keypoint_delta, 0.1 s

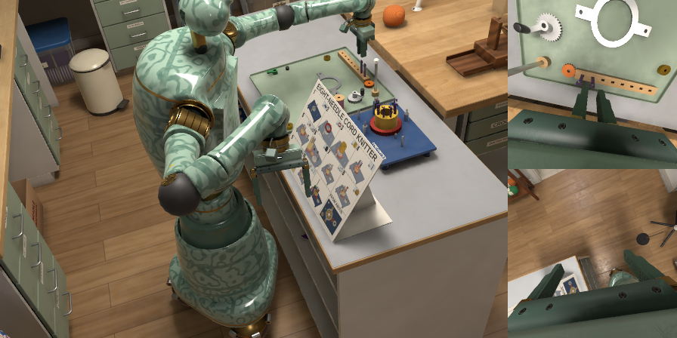R -46 958 931, 4 91 -41, -99 -1 -14, 110. L 273 1124 1813, 0 100 0, -33 0 94, 17. Base. Camera 1241, -8 68 73, 99 12 0

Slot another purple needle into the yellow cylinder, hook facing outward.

R500500500 L500511500 B500500500
